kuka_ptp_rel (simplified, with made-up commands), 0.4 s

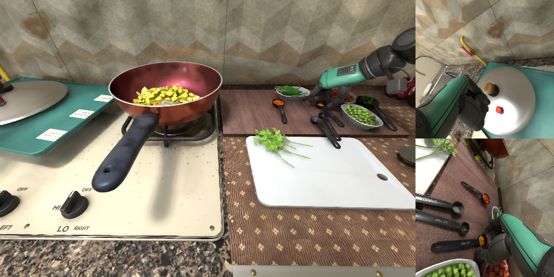R joints 112 51 -91 54 117 -62 -73, 718 -367 24, 31 -15 -94, 44 90 0, 19, tips 15 24 124, 15 71 125, 7 44 72, -10 41 64, -21 39 58. L joints 108 55 -48 66 42 -103 36, 617 517 196, -2 0 -100, -71 -70 2, 0, tips 21 -44 81, 18 -48 124, 6 -44 74, -10 -40 66, -22 -38 60. Torso joints 129. Base. Head 0 24. Camera 218 0 303, 76 0 -65, 0 -100 0

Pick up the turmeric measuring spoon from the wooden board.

R: PTP_REL {A1 0.03, A2 -0.10, A3 0.03, A4 -0.14, A5 -0.02, A6 -0.08, A7 -0.01}
R: GRIP(23.2)
R: SET_middle({middle_x 0.0, middle_y -0.2, middle_z 1.4})
